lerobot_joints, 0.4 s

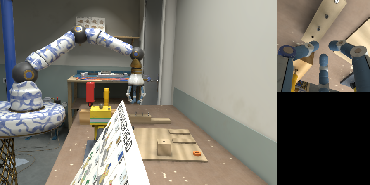R joints -35 49 -48 79 37 68 73, 599 58 130, -1 -1 -100, 0 -100 1, 21, tips 0 -19 147, 16 10 147, -16 9 147. Torso joints 573. Base. Camera 436 -1140 400, 15 97 -18, 99 -14 3
{"j1.pos": -34.8, "j2.pos": 49.1, "j3.pos": -48.3, "j4.pos": 79.3, "j5.pos": 36.6, "j6.pos": 68.3, "j7.pos": 72.9, "grip.pos": 15, "thumb_x.pos": 0.0, "thumb_y.pos": -18.6, "thumb_z.pos": 146.6, "index_x.pos": 16.2, "index_y.pos": 9.6, "index_z.pos": 146.5, "middle_x.pos": -16.3, "middle_y.pos": 9.3, "middle_z.pos": 146.9, "t1.pos": 573.0, "forward.pos": 0.0, "left.pos": 0.0, "turn_left.pos": 0.0}

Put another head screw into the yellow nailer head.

{"j1.pos": -34.8, "j2.pos": 53.0, "j3.pos": -45.5, "j4.pos": 78.7, "j5.pos": 38.9, "j6.pos": 64.3, "j7.pos": 73.7, "grip.pos": 15, "thumb_x.pos": 0.0, "thumb_y.pos": -18.7, "thumb_z.pos": 146.6, "index_x.pos": 15.7, "index_y.pos": 9.4, "index_z.pos": 146.4, "middle_x.pos": -16.4, "middle_y.pos": 9.3, "middle_z.pos": 146.8, "t1.pos": 572.9, "forward.pos": 0.0, "left.pos": 0.0, "turn_left.pos": 0.0}
